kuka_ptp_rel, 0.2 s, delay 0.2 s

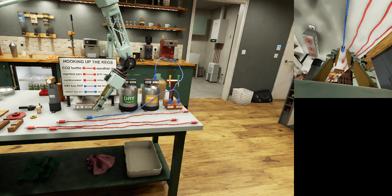R joints -36 61 96 17 57 11, 498 449 81, -56 -10 -82, 19 -98 -1, 31. Torso joints 225. Camera 613 -580 497, 18 93 -33, 98 -18 5

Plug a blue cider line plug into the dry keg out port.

PTP_REL {A1 -0.27, A2 0.81, A3 0.65, A4 0.54, A5 -1.41, A6 -0.47}
